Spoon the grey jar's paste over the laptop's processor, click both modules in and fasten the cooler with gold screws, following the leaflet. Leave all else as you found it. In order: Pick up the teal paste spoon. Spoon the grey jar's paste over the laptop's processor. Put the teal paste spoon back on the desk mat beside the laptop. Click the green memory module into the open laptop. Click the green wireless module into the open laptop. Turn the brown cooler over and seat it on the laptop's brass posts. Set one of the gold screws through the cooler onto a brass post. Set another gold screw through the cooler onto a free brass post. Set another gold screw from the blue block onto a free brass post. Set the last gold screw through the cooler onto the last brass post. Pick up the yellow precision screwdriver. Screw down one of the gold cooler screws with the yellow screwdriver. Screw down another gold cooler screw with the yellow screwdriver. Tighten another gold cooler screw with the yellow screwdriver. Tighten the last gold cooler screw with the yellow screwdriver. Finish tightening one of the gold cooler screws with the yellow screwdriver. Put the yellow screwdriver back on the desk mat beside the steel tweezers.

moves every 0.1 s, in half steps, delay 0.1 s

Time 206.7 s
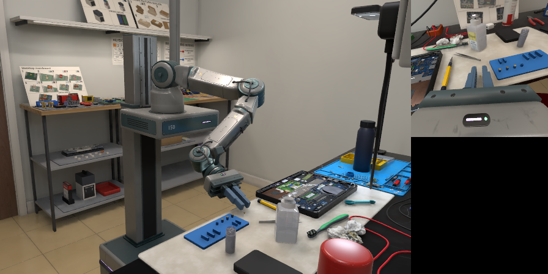C513 R534596450551535422416501446012e551526552

R499488498516532509500
R501490497515534507500
R499492498515536504500
R500496500514536503500
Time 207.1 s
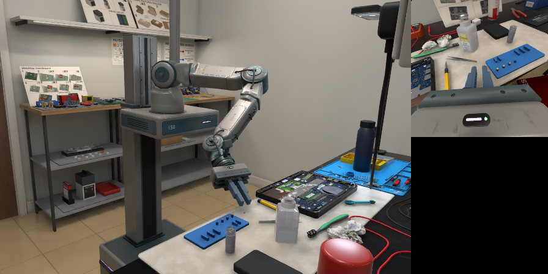C513 R533594449531545416406501466012e555514558

R497498499514536503500
R499500498514534503500
R499500498513534501500
R498500497513536501500
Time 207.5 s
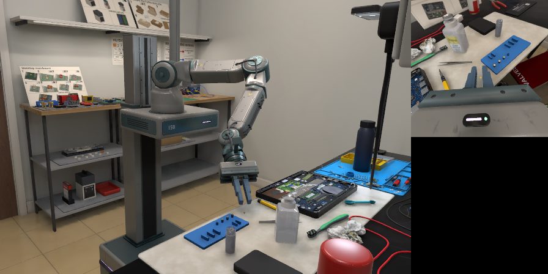C513 R533593449511553416401501488012e556505561

R496500498513536501500
R497502499514534500500
R496504501522530497500
R497506499529522492500
